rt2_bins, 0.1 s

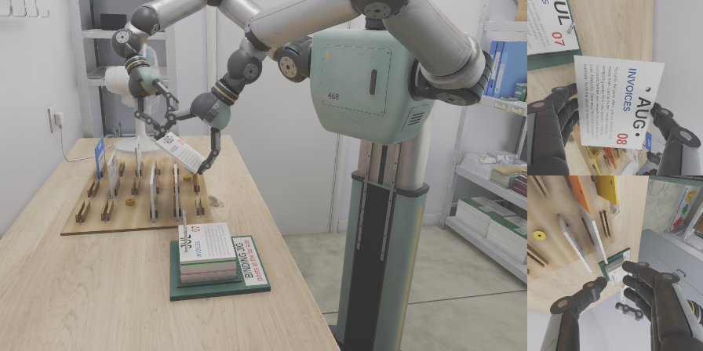R 490 -329 243, -5 63 -77, -73 51 46, 22, tips 0 -21 145, 23 19 147, 0 19 147, -23 19 147. L 535 -167 209, 49 -33 -80, 56 -59 59, 100, tips 0 60 146, 23 -58 147, 0 -58 147, -23 -59 147. Base. Camera 1026 614 485, -65 -68 -34, -73 68 3

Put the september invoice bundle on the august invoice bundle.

0 123 130 113 110 114 133 209 128 128 128 128 128 128 128 128 128 128 128 128 132 149 121 137 145 135 81 128 128 128 128 128 128 128 128 128 128 128 128 128 128 128
